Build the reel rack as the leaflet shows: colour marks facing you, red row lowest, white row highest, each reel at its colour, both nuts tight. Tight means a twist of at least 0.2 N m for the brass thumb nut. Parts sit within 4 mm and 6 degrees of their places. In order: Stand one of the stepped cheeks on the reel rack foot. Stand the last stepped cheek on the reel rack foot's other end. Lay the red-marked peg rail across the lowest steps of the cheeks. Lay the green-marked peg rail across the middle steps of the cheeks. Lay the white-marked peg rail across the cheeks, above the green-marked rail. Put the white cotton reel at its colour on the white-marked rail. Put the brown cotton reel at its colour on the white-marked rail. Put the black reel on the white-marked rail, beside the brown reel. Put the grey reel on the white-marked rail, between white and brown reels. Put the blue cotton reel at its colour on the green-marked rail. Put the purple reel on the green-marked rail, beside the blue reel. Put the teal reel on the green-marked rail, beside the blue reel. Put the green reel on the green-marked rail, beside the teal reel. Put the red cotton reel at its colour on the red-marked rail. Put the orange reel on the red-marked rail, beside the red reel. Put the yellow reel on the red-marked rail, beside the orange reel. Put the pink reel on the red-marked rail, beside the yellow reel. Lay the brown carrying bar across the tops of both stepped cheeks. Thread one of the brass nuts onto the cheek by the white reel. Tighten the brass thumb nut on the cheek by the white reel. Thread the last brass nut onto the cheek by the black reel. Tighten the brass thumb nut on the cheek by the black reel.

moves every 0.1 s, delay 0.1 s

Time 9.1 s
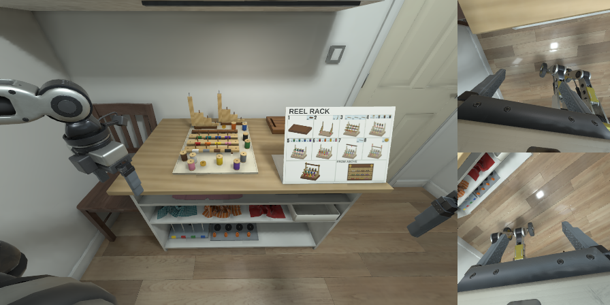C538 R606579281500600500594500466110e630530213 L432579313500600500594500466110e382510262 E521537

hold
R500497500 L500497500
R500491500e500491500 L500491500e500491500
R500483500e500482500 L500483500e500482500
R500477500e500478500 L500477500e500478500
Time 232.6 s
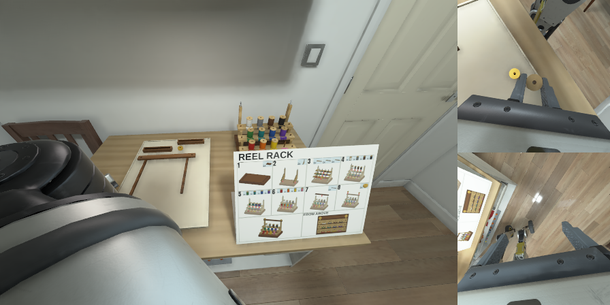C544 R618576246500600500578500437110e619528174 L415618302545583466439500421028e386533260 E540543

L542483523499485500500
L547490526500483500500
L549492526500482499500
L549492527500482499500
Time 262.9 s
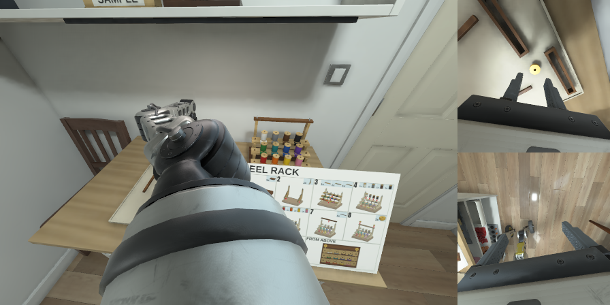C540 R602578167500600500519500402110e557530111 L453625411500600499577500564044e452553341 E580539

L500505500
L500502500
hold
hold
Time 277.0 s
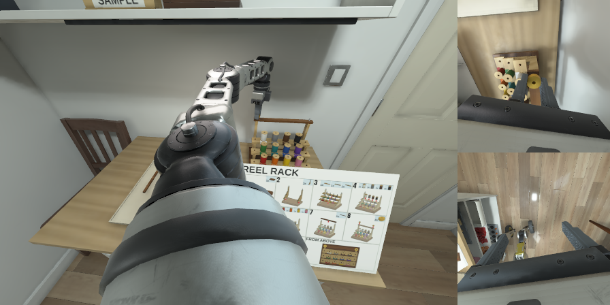C540 R602579167500600500519500402110e557530111 L533585419500600500547500589025e496532357 E580539

L500500500501552500500
L500500500501552500500
L500500501501552500500e501497499
L500500501501552500500
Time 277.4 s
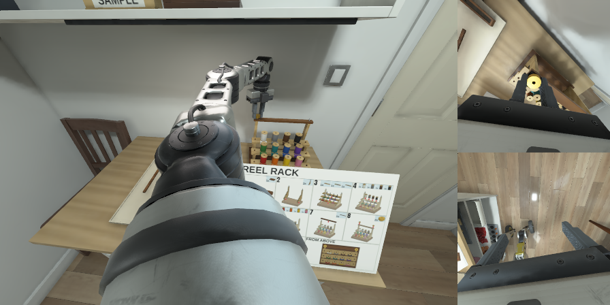C540 R602579167500600500519500402110e557530111 L533585419500600500595500530025e496533357 E580539

L500500501501552500500
L500500501500552500500
L500500501500552501500
L500500500501552501500
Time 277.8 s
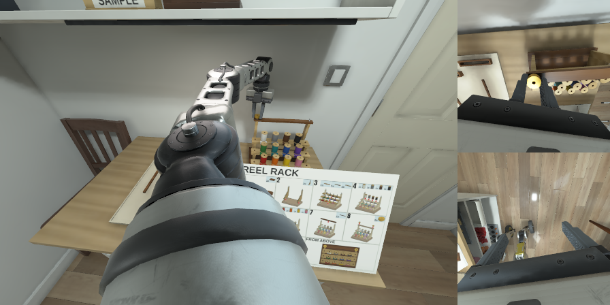C540 R602579167500600500519500402110e557530111 L533585419501600500589499454025e497532357 E580539

L500500500501552500500
L500500501501552500500
L500500501501552500500
L500500501501552500500
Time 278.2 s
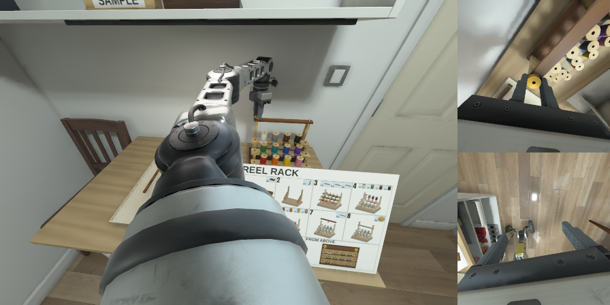C540 R602579167500600500519500402110e557530111 L533585419500600500530500405025e497533357 E580539

L500500501501552500500e501497499
L501500501501552500500
L501500501501552500500
L500500501501552500500
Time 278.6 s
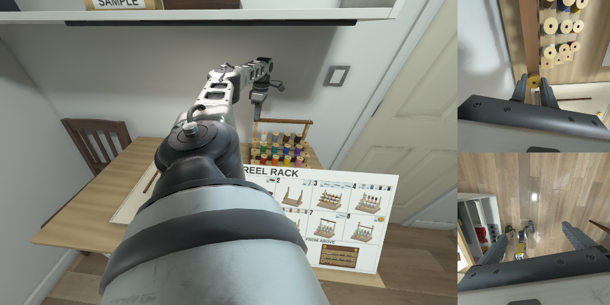C540 R602579167500600500519500402110e557530111 L533586419500600500445500416025e497533357 E580539

L500500501501552500500
L500500501501552499500
L500500500501552499500
L501500500501548500500
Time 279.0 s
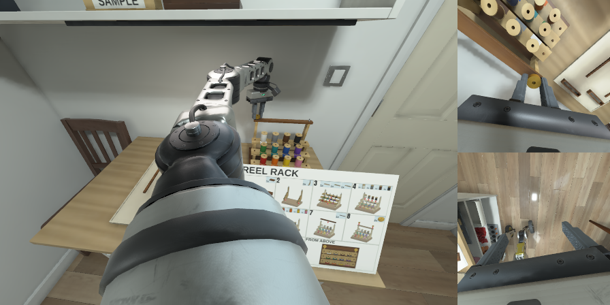C540 R602579167500600500519500402110e557530111 L533586419500600500405500470025e497533357 E580539

L501500500500530500500
L500500500500511500500
hold
hold
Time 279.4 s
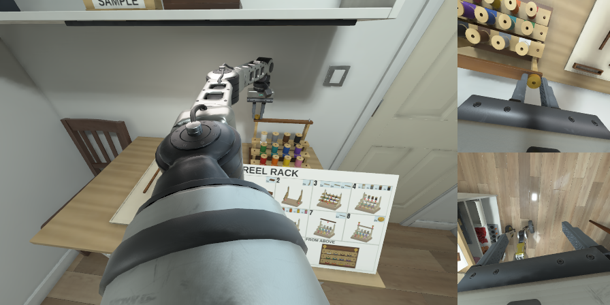C540 R602579167500600500519500402110e557530111 L533586419500600501400500507025e496533357 E580539

L500500500500478500511
L500500500500456500500
L500500500500448500500
L500500500500448499500
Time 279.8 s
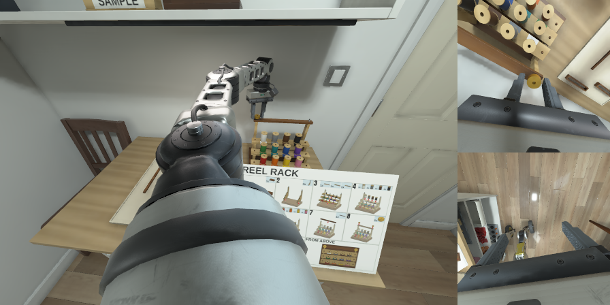C540 R602579167500600500519500402110e557530111 L533586419500600501410500456036e496533357 E580539

L500500500500448499500
L500500500500448500500
L500501500499448500500
L500500500499448500500
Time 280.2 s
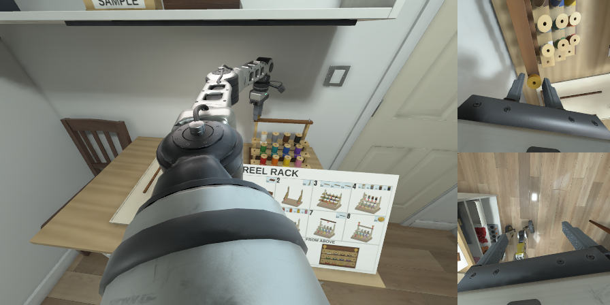C540 R602579167500600500519500402110e557530111 L533586419500600500467501405036e496534357 E580539

L500500500500448500500
L500500500500448500500
L500500500500448500500
Re499500500 L500500500500449500500e500497500
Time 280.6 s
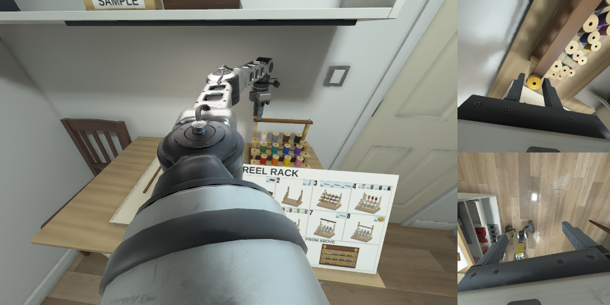C540 R602579167500600500519500402110e557530111 L533586419500600500535500406036e497534357 E580539

L500500500500449500500
L500500500500448499500
L500500500500448499500
L500500500500448500500
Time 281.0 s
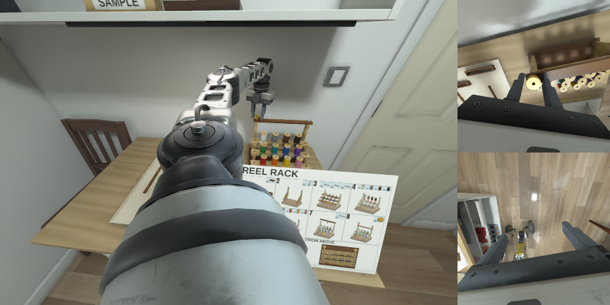C540 R602580167500600500519500402110e557531111 L533586419500600501591500458036e496534357 E580539

L500500500499448500500
L500500500500448500500
L500500500500448500500
L500500500500448499500
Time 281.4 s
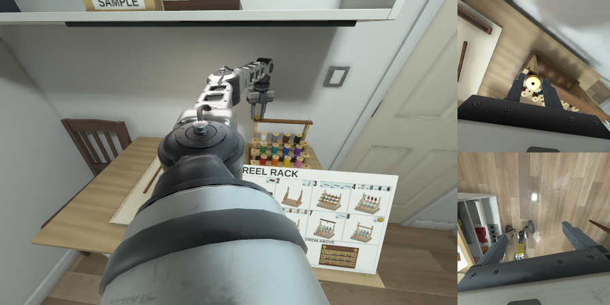C540 R602580167500600500519500402110e557531111 L533586419500600500594500535036e497534357 E580539

L500500499500448499500
L500500500500448500500
L500500500500448500500
L500500500500448500500
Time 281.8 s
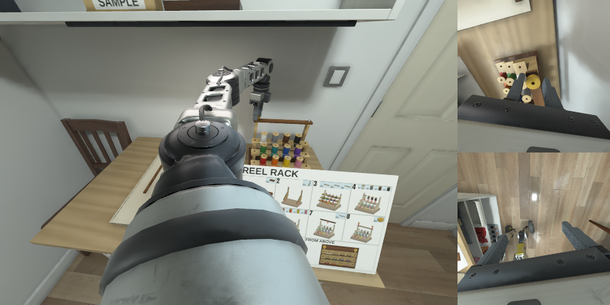C540 R602580167500600500519500402110e557531111 L533586419500600500542500591036e497535357 E580539

L500500500500448500500
L500500500500448499500
L500500500500448500500
L500500500500452500500
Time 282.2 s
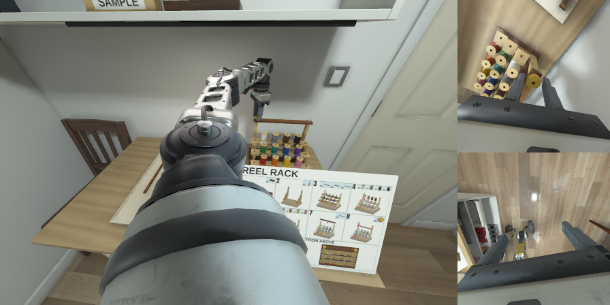C540 R602580167500600500519500402110e557531111 L533586419500600501465500594036e496535357 E580539

L501500500500470500500
hold
L500500500
hold
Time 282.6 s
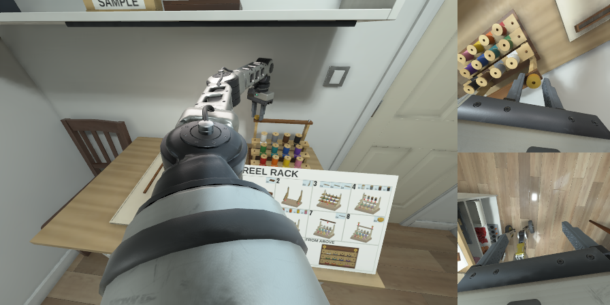C540 R602580167500600500519500402110e557531111 L533586419500600500434500575036e497535357 E580539

L500500500500504500464
L500500500500522500500
L500500500500541500500
L500500500500550500500
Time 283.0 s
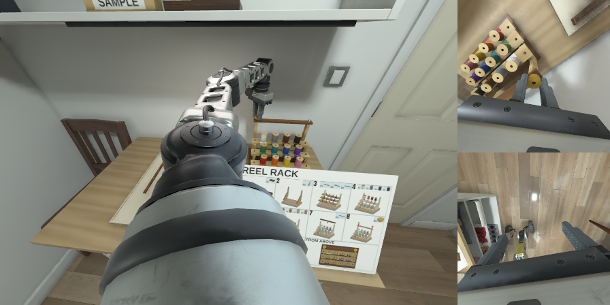C540 R602580167500600500519500402110e557531111 L533586419500600500453500588025e497535357 E580539

L500500500500552500500
L500500501500552500500
L500500501500552500500
L500500500501552500500
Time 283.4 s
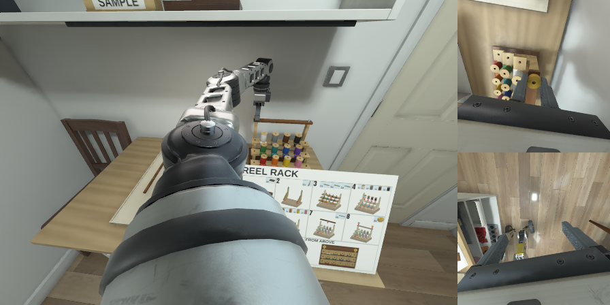C540 R602580167500600500519500402110e557531111 L533586419500600500528500596025e497536357 E580539

L499500500501552500500
L499500501501552500500
L500500501501552500500
L500500501501552500500
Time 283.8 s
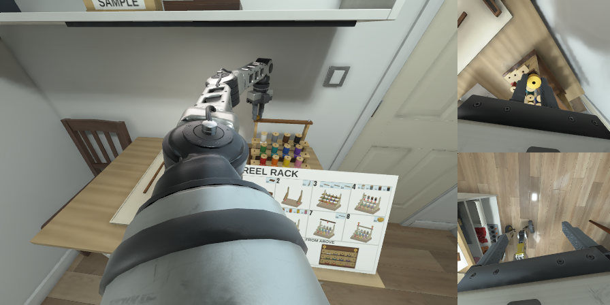C540 R602580167500600500519500402110e557531111 L533586419500600500588500548025e496536357 E580539

L500500501501552500500
L501500501501552500500
Re499500500 L501500501501552500500e502497500
L501500501500552500500
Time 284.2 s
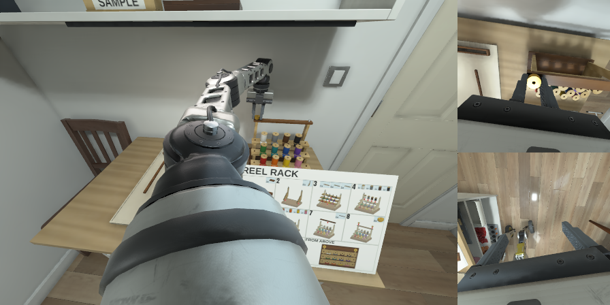C540 R602580167500600500519500402110e557531111 L533587419500600500596500472025e496536357 E580539

L500500501501552500500
L500500501501552500500
L500500501500552500500
L500500501501552500500
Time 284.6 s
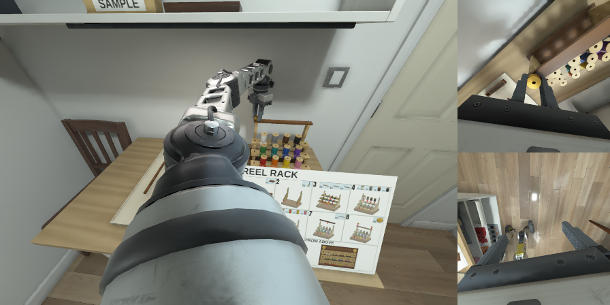C540 R602581167500600500519500402110e557531111 L533587419500600500548500412025e497536357 E580539

L500500500501552500500
L500500501501552500500
L500500501501552500500
L501500501501552500500
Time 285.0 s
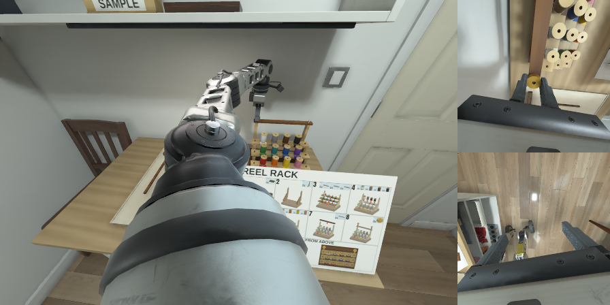C540 R602581167500600500519500402110e557531111 L533587419500600500472500404025e497537357 E580539

L501500501501552500500
L501500501501552500500
L500500501501552500500
L500500500501552500500
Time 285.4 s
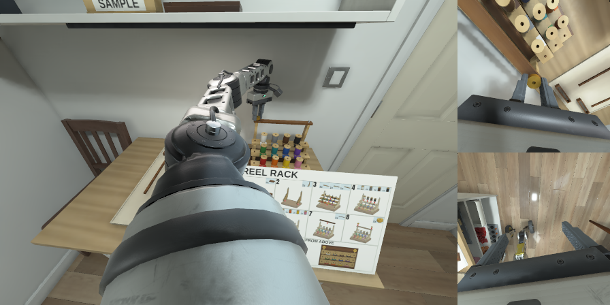C540 R602581167500600500519500402110e557531111 L533587419500600500412500452025e498537357 E580539

L500500500501548500500
L500500500500530500500
L500500500500511500500
hold
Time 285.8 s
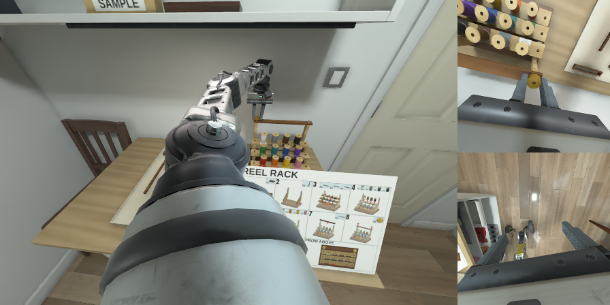C540 R602581167500600500519500402110e557531111 L533587419500600500400500507025e497537357 E580539

L500500500
L500500500500496500511
L500500500500478500500
L500500500500459500500
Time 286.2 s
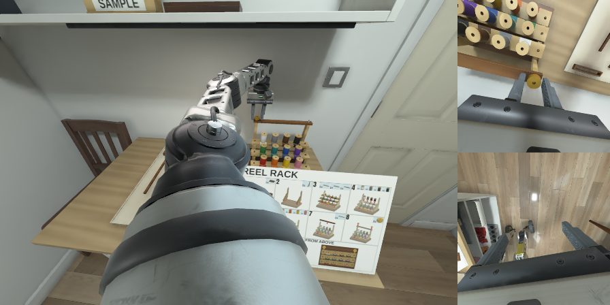C540 R602581167500600500519500402110e557531111 L533587419500600500400500500036e497537357 E580539

L500500500500450500500
L500500500500448500500
L500500500500448500500
L500500500500448500500
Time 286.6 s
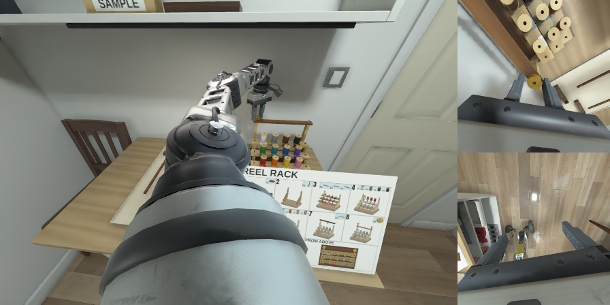C540 R602581167500600500519500402110e557531111 L533587419500600500427500432036e497537357 E580539

L500500500500448500500
L500500500500448500500
L500500500500448500500
L500500500500448499500
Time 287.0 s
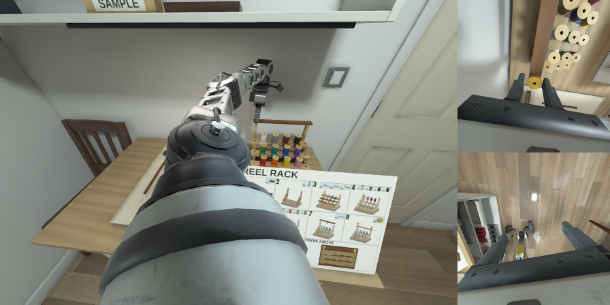C540 R602581167500600500519500402110e557531111 L533587419500600500506500400036e497538357 E580539

L500500500500448500500
L500500500500448500500
L501500500500448500500
L500500500500448500500e499497501
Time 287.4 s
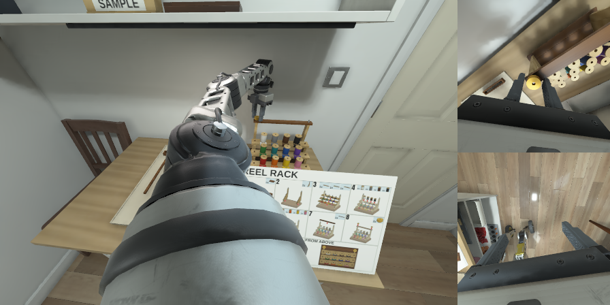C540 R602581167500600500519500402110e557531111 L533587419500600501575501434036e497538357 E580539

L500500500500448499500
L499500500500448499500
L499500500499448500500
L500500500500448500500
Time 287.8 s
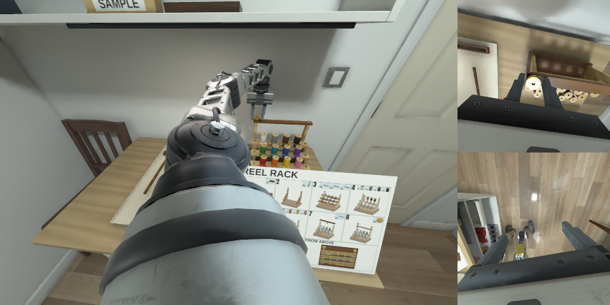C540 R602581167500600500519500402110e557531111 L533587419500600501600500496036e497537357 E580539

L501500500500449500500
L500500500500449499500
L500500500500448499500
L500500500500448500500
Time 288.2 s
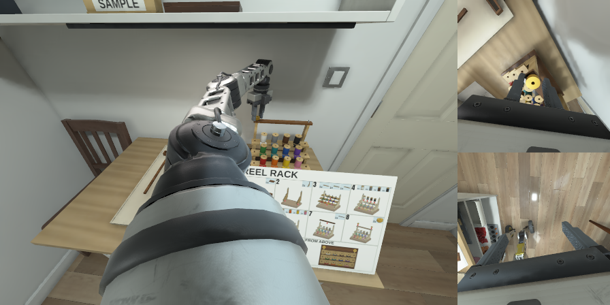C540 R602581167500600500519500402110e557531111 L533587419500600501574499568036e497538357 E580539

L500500500500448500500
L500500500500448500500
L500500500500448500500
L500500500500448500500
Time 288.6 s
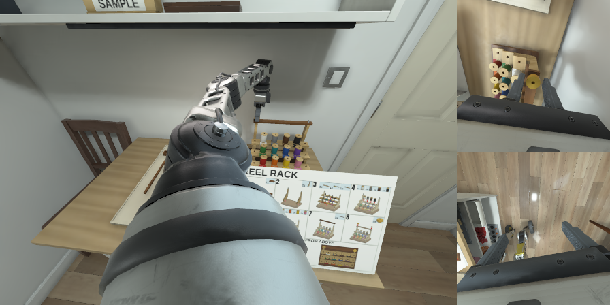C540 R602581167500600500519500402110e557531111 L533587419500600501504499600036e497538357 E580539

L500500500500448499500e499497500
L500500500500452499500
L500500500500470500500
L500500500500489500500
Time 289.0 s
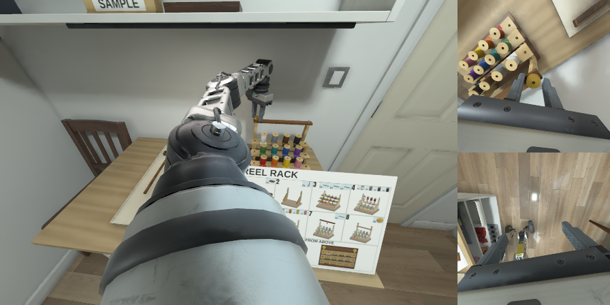C540 R602581167500600500519500402110e557531111 L533587419500600501437500578036e497538357 E580539

L500500500
hold
L500500500500504500464
L500500500500522500500
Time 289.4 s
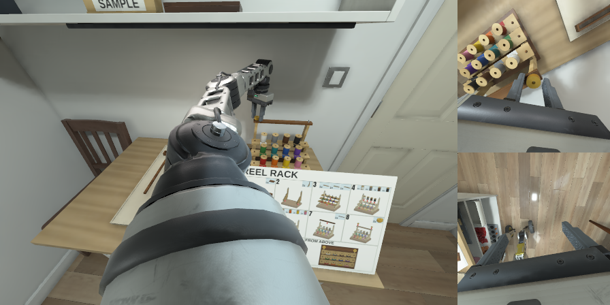C540 R602581167500600500519500402110e557531111 L533587419500600501434500575036e497538357 E580539

L500500500500541500500
L500500500500550501500
L500500500500552501500
L500500500500552500500
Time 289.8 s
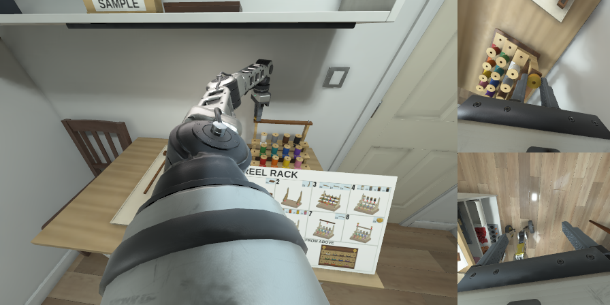C540 R602581167500600500519500402110e557531111 L533587419500600500499500600026e497538357 E580539

L499500500500552500500
L500500501500552500500
L500500501500552500500
L500500501501552500500
